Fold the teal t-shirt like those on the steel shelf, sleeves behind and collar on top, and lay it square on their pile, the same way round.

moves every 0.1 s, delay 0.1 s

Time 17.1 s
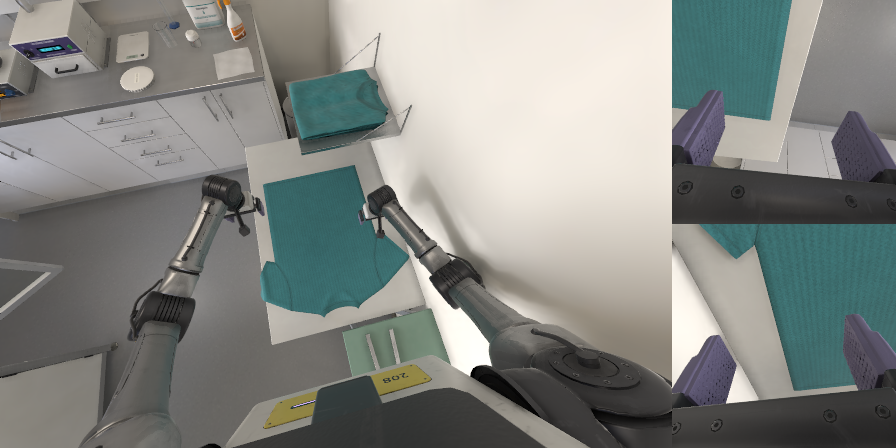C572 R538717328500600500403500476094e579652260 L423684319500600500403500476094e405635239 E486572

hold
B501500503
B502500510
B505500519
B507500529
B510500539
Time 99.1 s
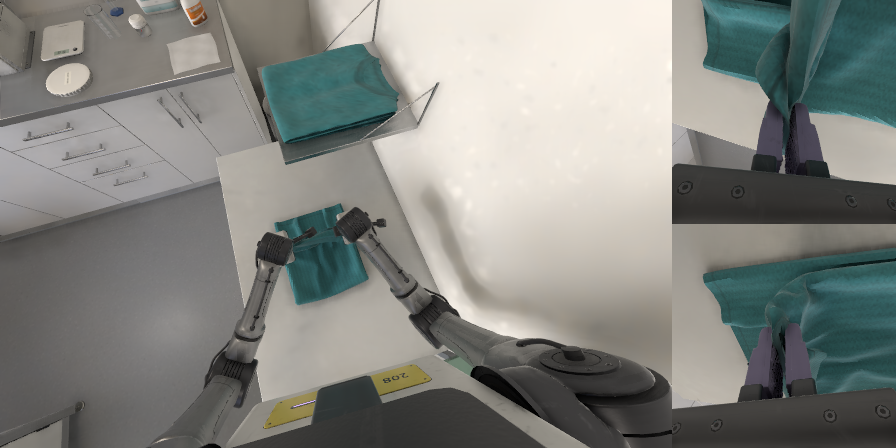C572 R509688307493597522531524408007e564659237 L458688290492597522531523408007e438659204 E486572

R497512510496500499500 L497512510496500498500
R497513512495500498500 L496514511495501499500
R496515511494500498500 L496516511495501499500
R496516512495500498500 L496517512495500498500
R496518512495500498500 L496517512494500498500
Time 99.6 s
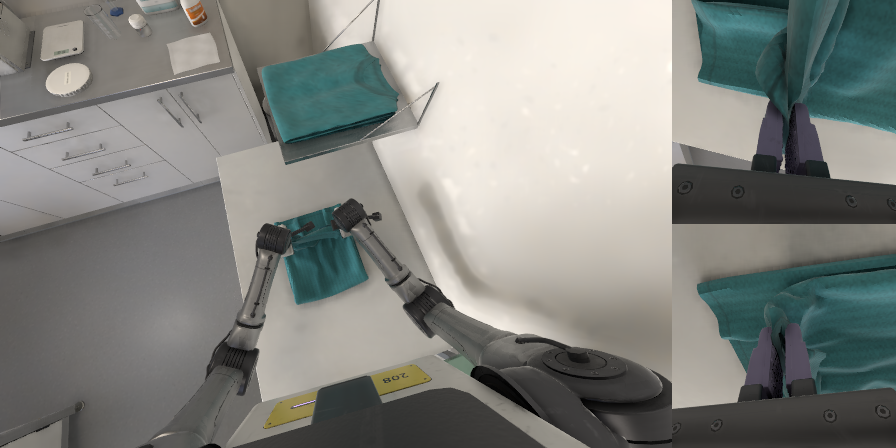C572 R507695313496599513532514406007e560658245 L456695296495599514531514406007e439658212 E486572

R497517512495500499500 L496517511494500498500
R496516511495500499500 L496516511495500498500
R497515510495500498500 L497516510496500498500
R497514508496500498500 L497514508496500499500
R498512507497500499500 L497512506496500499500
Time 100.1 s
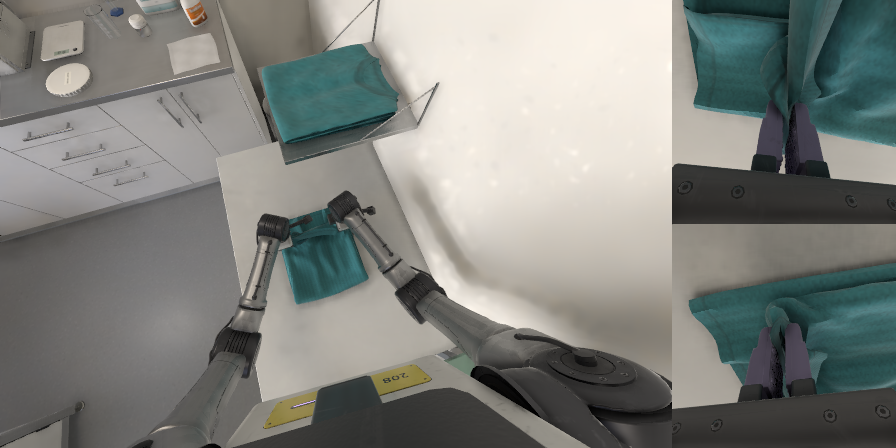C572 R505704319499600503532504405007e554655253 L454704302499600504532504405007e441656220 E486572

R499509505497500499500 L498509505
R499506504 L499507503499500499500
L500503502499500500500
R500502500
hold
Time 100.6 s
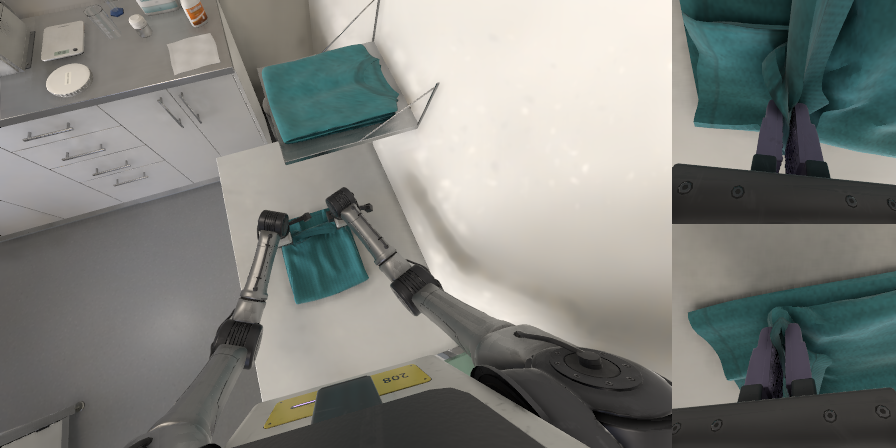C572 R504708321500600500532500405007e553654255 L454708304500600500532500405007e441655223 E486572

hold
hold
hold
R499501503 L498502503e496498504
R498502507499501500500 L497503507
R497502509 L496503509
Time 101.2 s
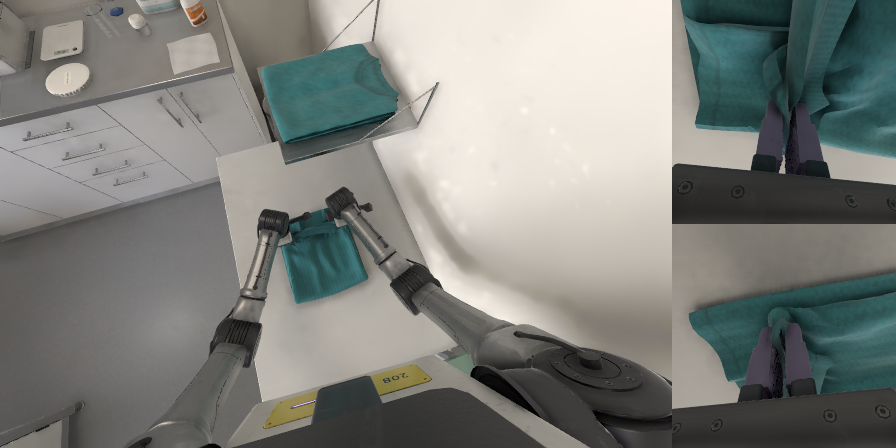C572 R504708322500600500532500405007e552653257 L453709305500600500532500405007e440655225 E486572

R498502508500500500500 L497502509
R499502505 L498502506
R498502504500500500511 L499502504500500499510
R499502504 L498501503
R499500504500500500523 L498501503500500500522
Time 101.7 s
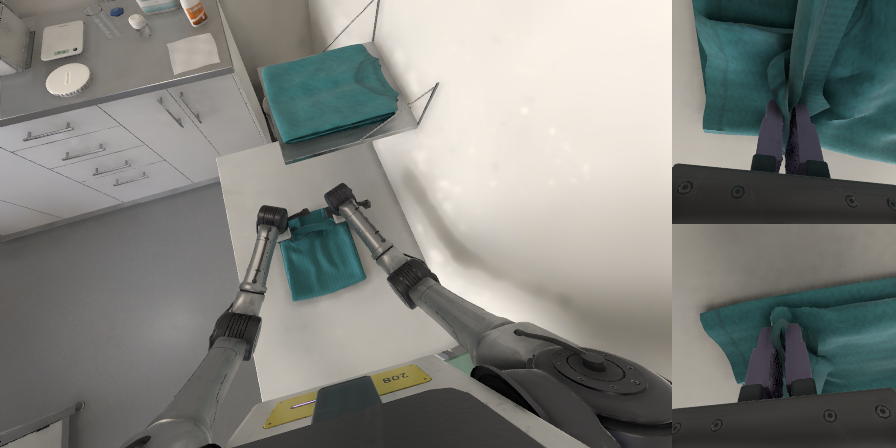C572 R503709325500600499531499405011e550652260 L452709308501600500532500405007e440654228 E486572

R499500505 L498501505
R498500506500500500516 L498500506500500500528
R497500507 L498500507
R497500507 L498501507
R497500507 L497501508
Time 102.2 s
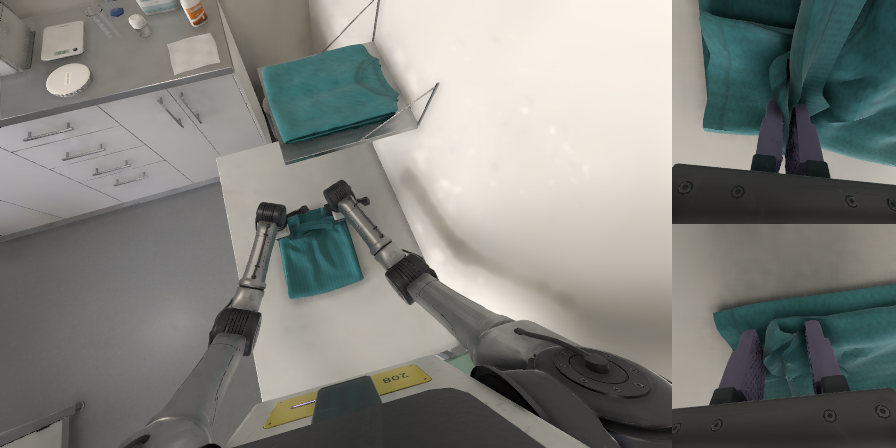C572 R502710328500600499531499405036e548650263 L451709311501600500532499405015e440653231 E486572

R497500509 L497501509
R497500510 L497500510
R497500510 L497500510
R497500509 L497500509
R497501509 L497501509
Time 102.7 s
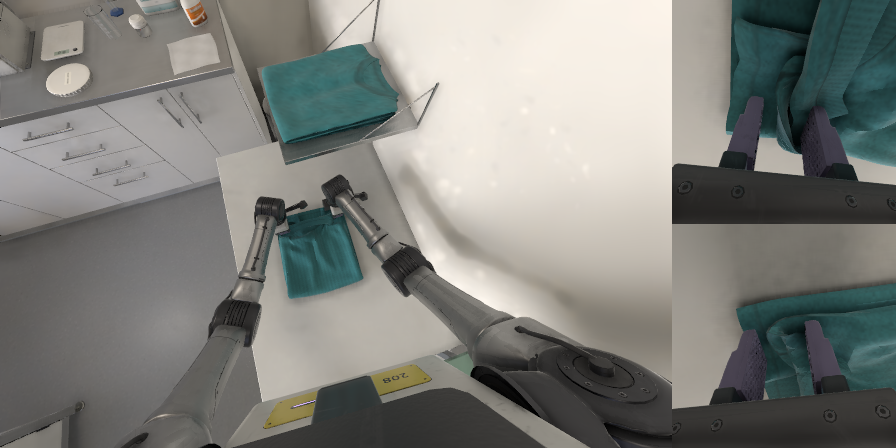C572 R500710333500600499531499405036e545647268 L449710316501600500532499405035e440650236 E486572

R497501509 L497501509
R497500510 L497500510
R497500510 L497500510
R497500509 L496500510
R497500509 L496500509
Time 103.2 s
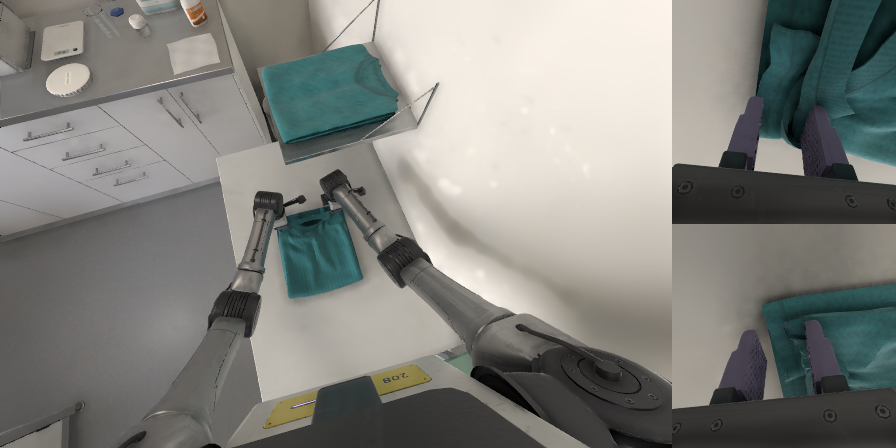C572 R498710338500600499531499405036e542643273 L448710321501600500532499405035e441647242 E486572

R497500509 L497500509
R497500510 L497501509
R497500510 L497501510
R496500510 L497500510
R496501509 L497501508
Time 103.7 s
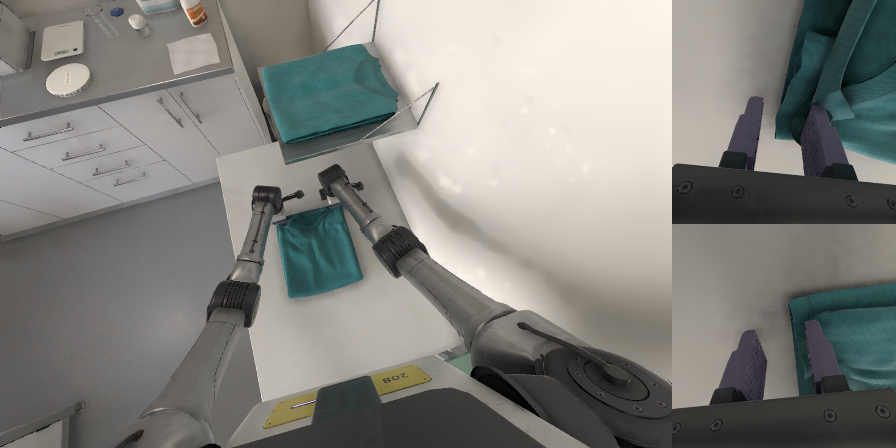C572 R497710344500600499531499405036e538637279 L446710326501600500532499405035e441643248 E486572

L498500505
hold
hold
hold
hold
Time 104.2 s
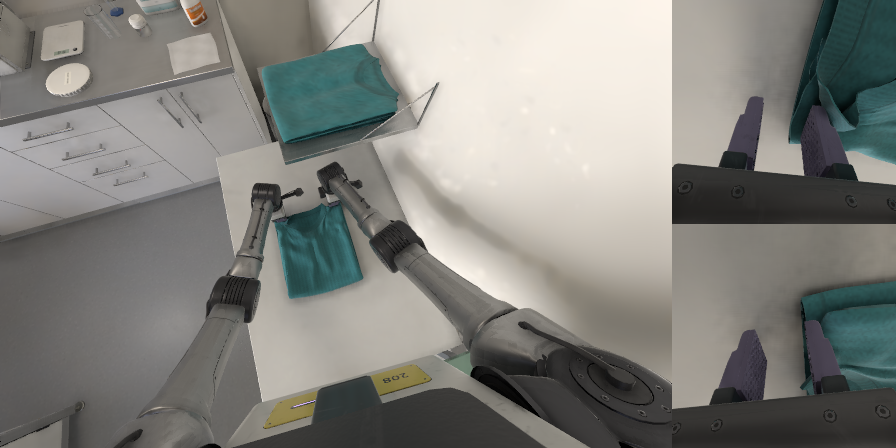C572 R496710345500600499531499405036e537635280 L445710328501600500532500405035e441642249 E486572

hold
L500501500
R500498500500500500503 L500498500500500501503
R500492500 L500492500
R500487499501500500509 L499487500500501500508
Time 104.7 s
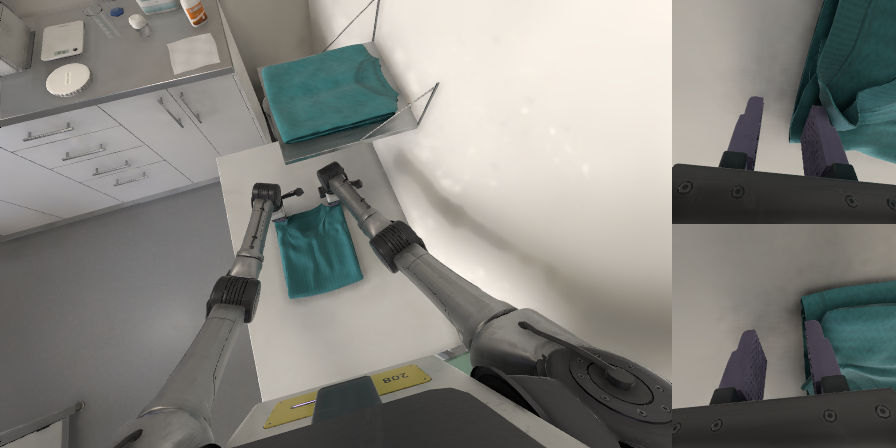C572 R496709345500600499531500405039e538636280 L445709328500600500532500405037e441643249 E486572

R500484498 L499483499
R499483496500500500507 L499482497500500500507
R499485495 L500484496
R501490491499500500509 L500487494500500501509e494504493
R504495484497501499500 L502492487498501500500
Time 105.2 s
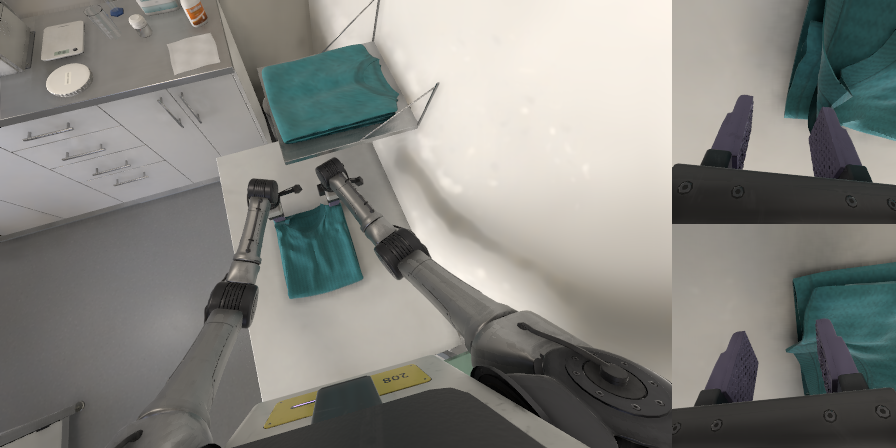C572 R496701342500600500531500405061e541641275 L445700326499600500532500405059e439645245 E486572

R505497478496502499509 L505496480496502499510
R506498475496502499500 L507498476496502498500
R506500477497501499500 L507500477497502499504
R504503483498501499500e503510485 L505503482497501500500
R503506489e500506489 L504506488498501500500
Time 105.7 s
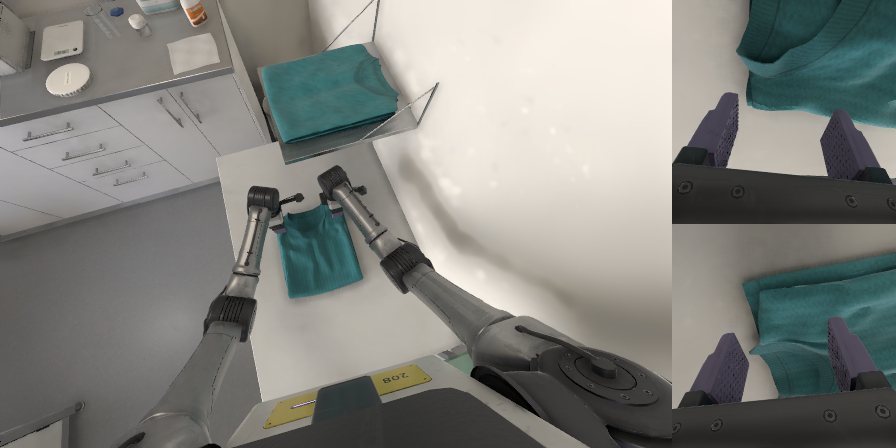C572 R499700331502600494529494404070e545647267 L448699315501600494529494404072e438649237 E486572

R502509493 L502509493
R502509496500500500503 L501509496
R501506497
L501501500
hold
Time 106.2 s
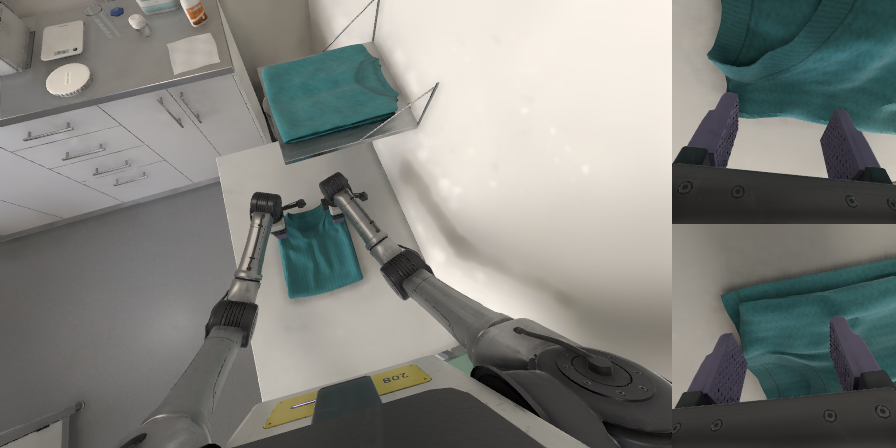C572 R500704329502600494528494404073e545648265 L449702313501600494528494404072e439650235 E486572

hold
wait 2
L500500500500512499500
L500500500500526498500
L499500501501538497500
L499500501501546497500e478494505
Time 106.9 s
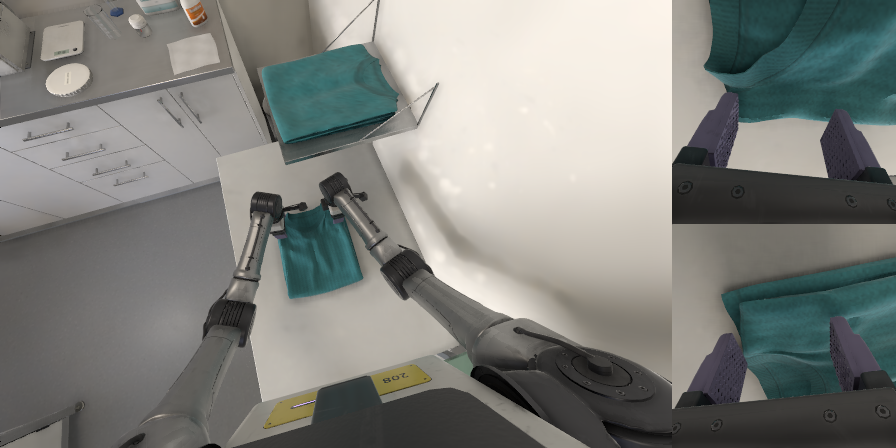C572 R500704329502600494528494404073e545648265 L449703313501600494494494400072e435649236 E486572

L500500500501551497500
L499500499500553496500
L500500500500554496500
L500500501501554496500
L500500500501554496500
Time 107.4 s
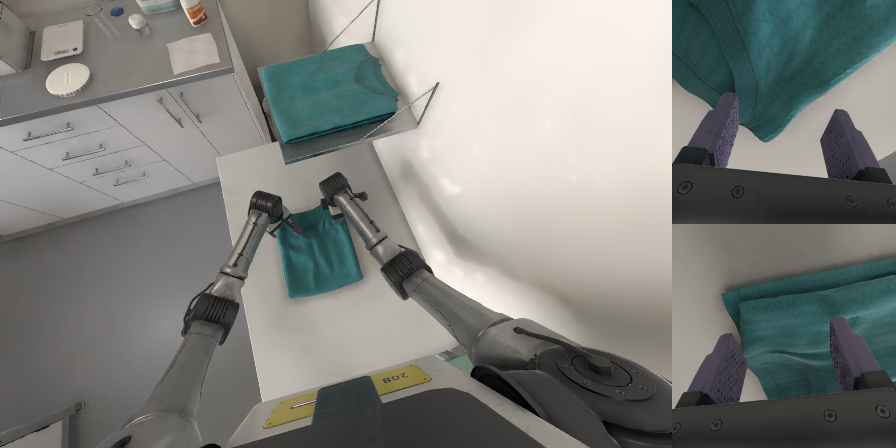C572 R500703329502600494528494404073e545648265 L449702313501600494419497442072e424645239 E486572

L499500500501554496500
L499500500500554497500
L500499500501554497500
L500500500501554496500
L500500499500554496500e487487509
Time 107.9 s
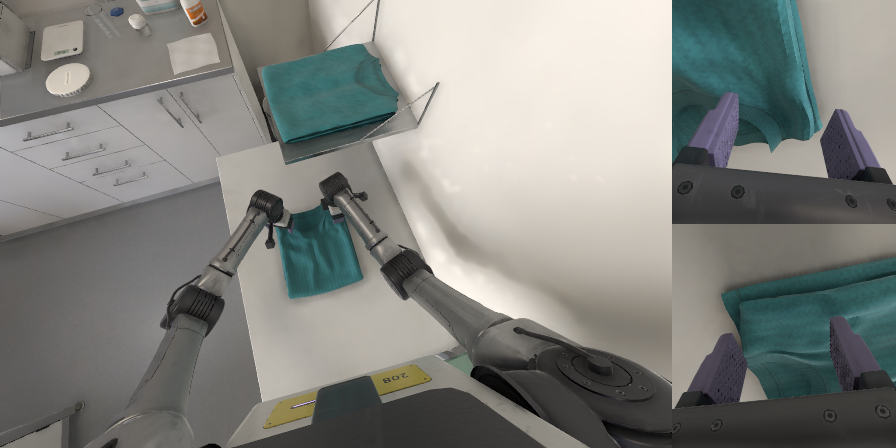C572 R500703329502600494528494404073e545648265 L449702313501600494408503538072e416639242 E486572

L500500500500549497500
L500500501501543497500
L500500500500535497500
R500500500 L500499500500527498500
L500500500500515499500
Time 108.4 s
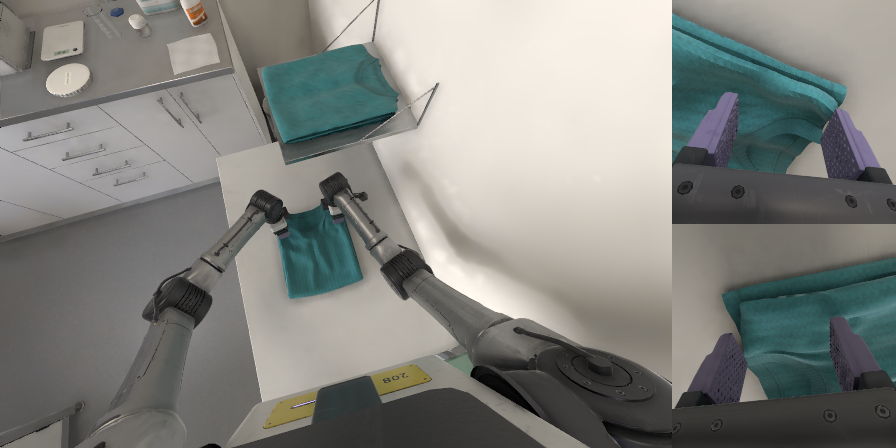C572 R500704329502600494528494404073e545648265 L449702313501600493464507593072e412635246 E486572

hold
hold
R500502499 L501502500
R500505499 L501505500501500500500
R500509499 L501509500
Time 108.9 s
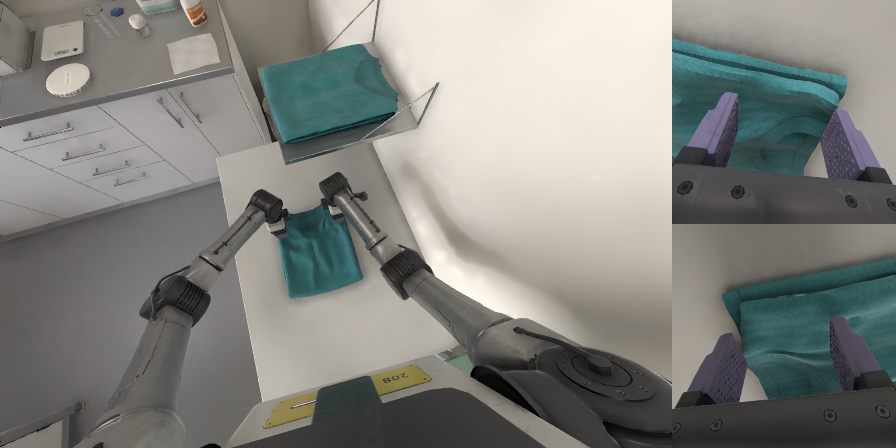C572 R500704329502600494528494404073e545648265 L449703313501600493472507596072e412635246 E486572

R500511498501500500500 L501513500501500500500
R500511498 L502514500
R501512498501500501500 L502514500502500500500
R501509499 L501511500
R500506499501500500497 L500507500
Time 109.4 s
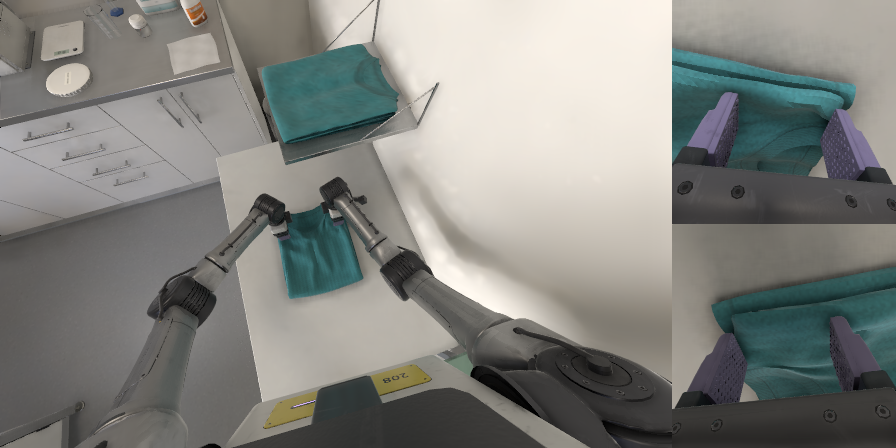C572 R500710328501600495528495404073e545649264 L450710313502600496472504596072e415637246 E486572

R500503500500500500509
hold
hold
hold
hold
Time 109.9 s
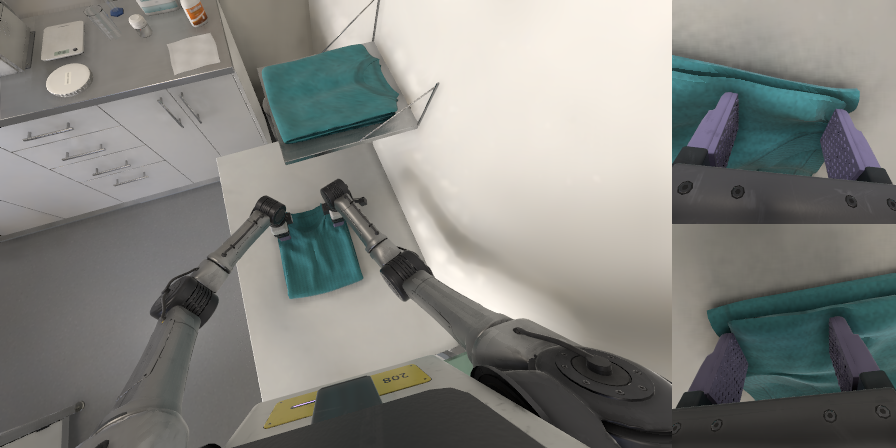C572 R500711328501600495528495404072e545649264 L450711313502600496472504596072e416637246 E486572

hold
R500501500 L500501500
R500503500 L500502500
R500504500 L501503500
R500504500 L501503500
R500504500 L500503499
R500504499 L500502499
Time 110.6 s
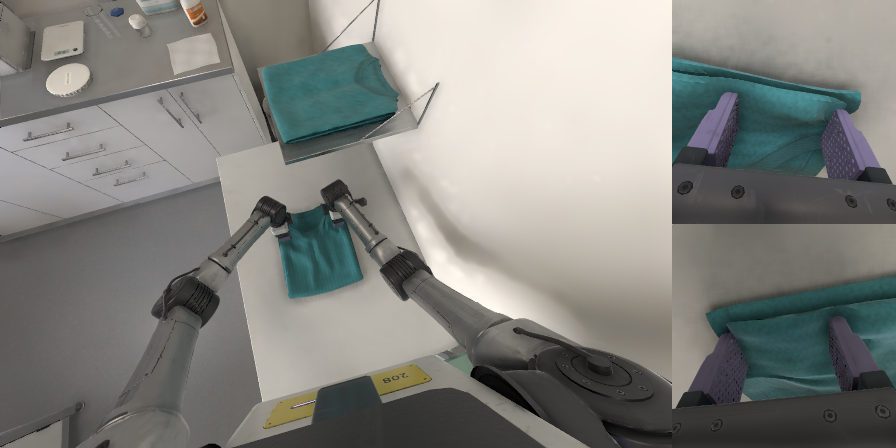C572 R500713328501600495528495404072e545648265 L450712313502600496472504596072e416637246 E486572

R500504499 L500502499
R500504499 L500502500
R500504499 L500503499
hold
R500504499500500500500 L500503499
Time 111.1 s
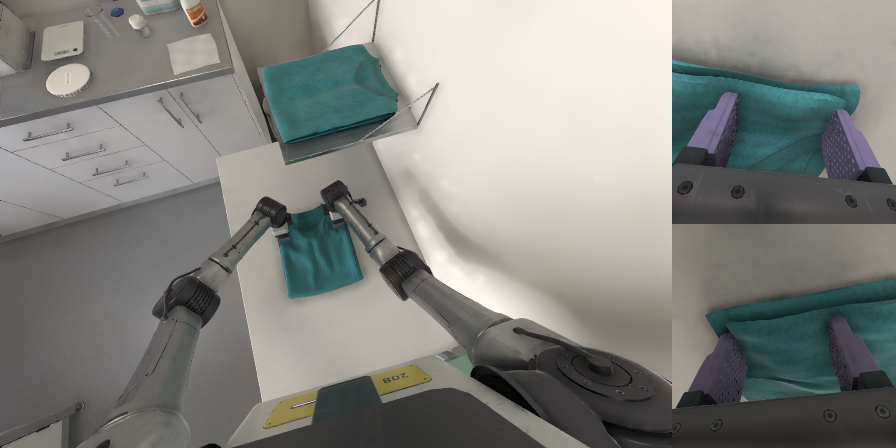C572 R500713328501600496529496404071e545648265 L450713313501600496472504596072e416637246 E486572

hold
R501504498
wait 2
R501503497499500500490 L500502498500500500490
R502503495499500500490 L501503496500500500490
R502504493500500500490 L501503494499500500490
R503504492 L502503493
R503504492 L502503492500500500490
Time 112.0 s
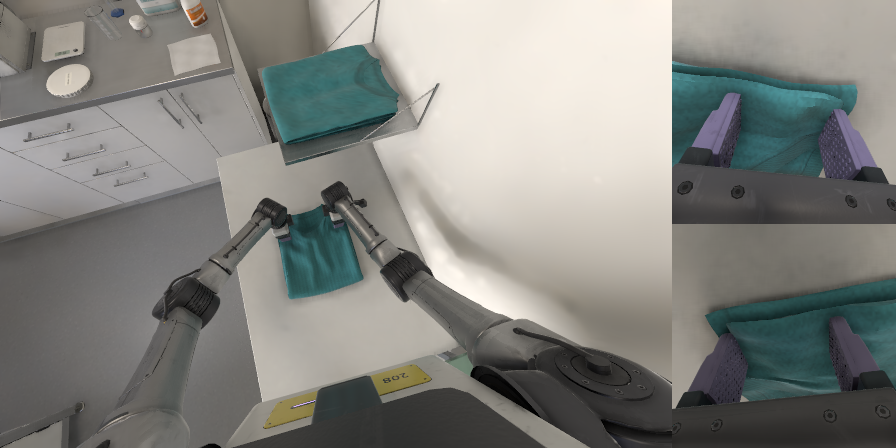C572 R500713327501600497529497404067e546649263 L450713312501600497472504596062e416638245 E486572

R502504493499500499490 L502503493
R502505493499500499490 L501504493499500500490
R503505493499500500490 L501504493499500500490
R503505492 L502504493499500500490
R503505492499500500490 L502504492499500500490
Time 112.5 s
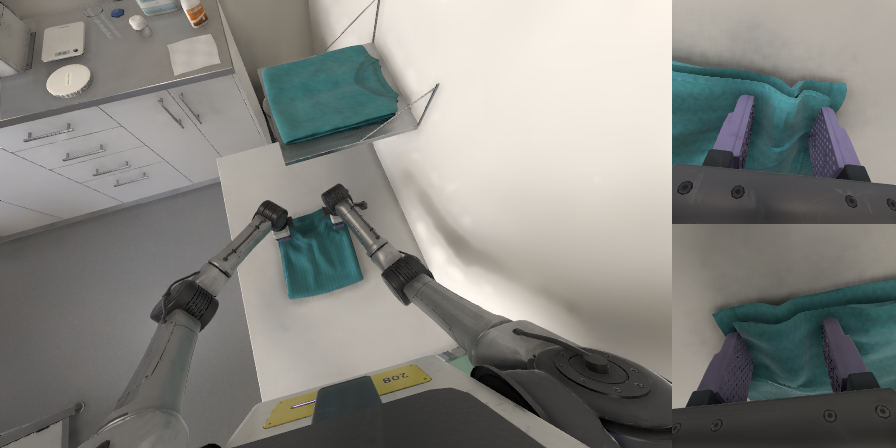C572 R501713325501600496529496404053e547650261 L451713310501600497472503596044e415638243 E486572

R503505493499500499490 L501504493499499500490
R503505492499500499490 L501504492
R503505491500500499490 L501505492499500500490
R503505491500500500490 L501505492
R503505493499500500490 L501504492499500500490
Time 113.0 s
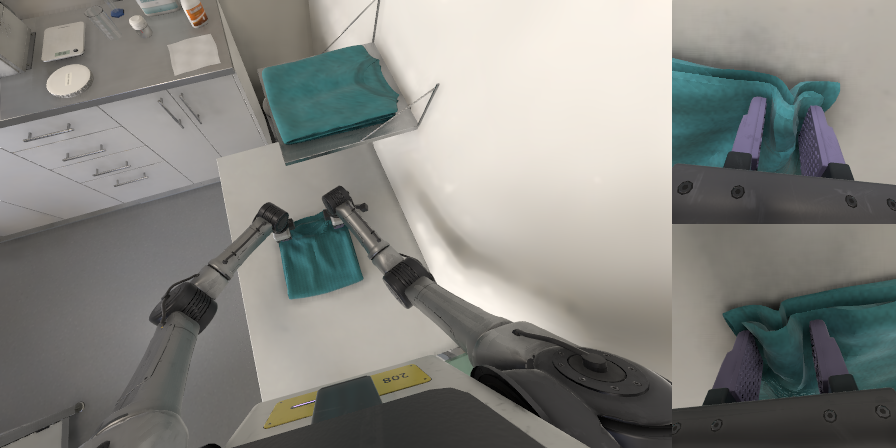C572 R501713323501600497529496404039e548652259 L451713309501600497472503596028e414639242 E486572

R503505493499500500490 L501504492499500500490
R503505494499500499490 L500505494499500500490
R503505495500500499490 L500505495499500500490
R502505496500500500490 L500504496
R502506496500500500490
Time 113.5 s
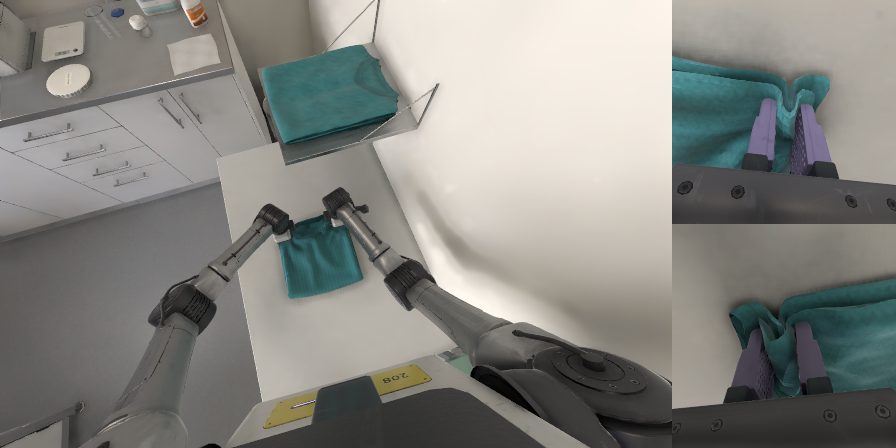C572 R501713322501600496529496404019e548652258 L452713307501600497471504596016e414639241 E486572

hold
R502505497 L500505496500500500506
R502505497499500499492 L500504496500500500490
hold
hold
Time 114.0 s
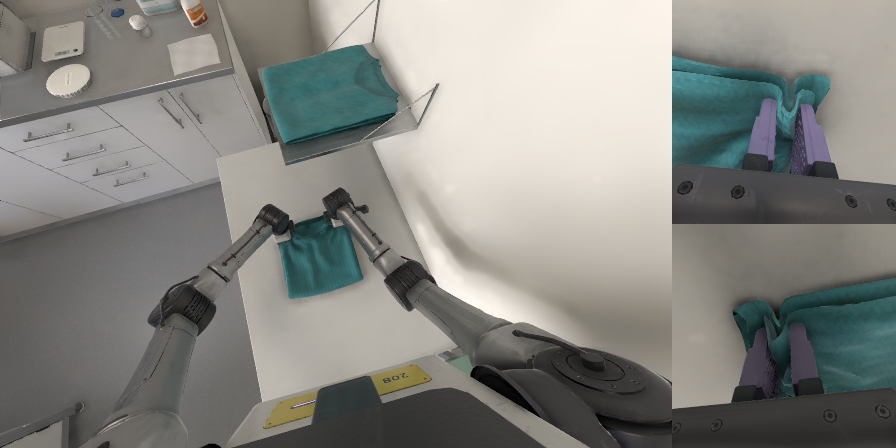C572 R501713322501600496529496404013e548652258 L452713307501600497471503596016e414639241 E486572

R503505496500500500500 L500505497
R503505496500500500493 L500505497499500500493
L500505497499500500493
L500504497500500500493
hold
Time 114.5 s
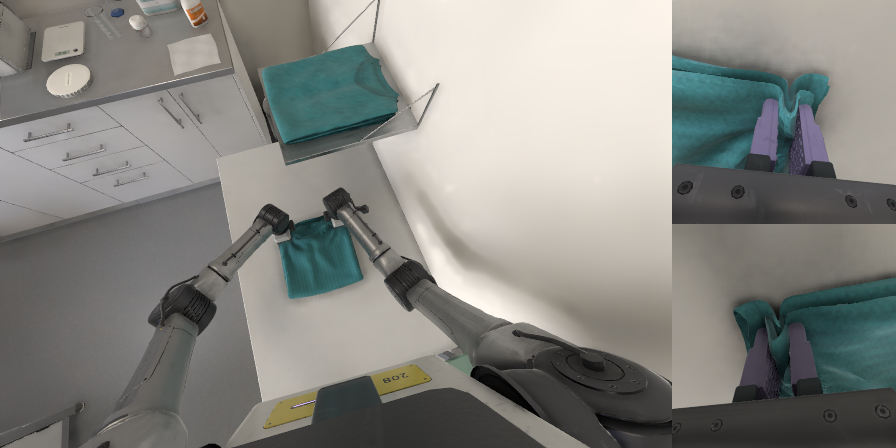C572 R501713322500600496529496404013e548652258 L452713307501600496471504596013e414639241 E486572

R502506497
L500505497
hold
hold
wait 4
R503501496501500499500 L500501496
